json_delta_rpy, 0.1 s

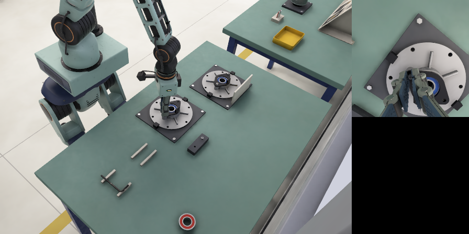R 353 102 922, 0 0 -100, -82 57 0, 8. Camera 837 -452 1769, -39 51 -77, 75 66 5

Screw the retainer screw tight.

{"arm": {"position": {"x": 0.4, "y": 0.3, "z": 0.5}, "rotation": {"roll": 0.0, "pitch": 0.1, "yaw": -11.8}, "grip": 0.00}}
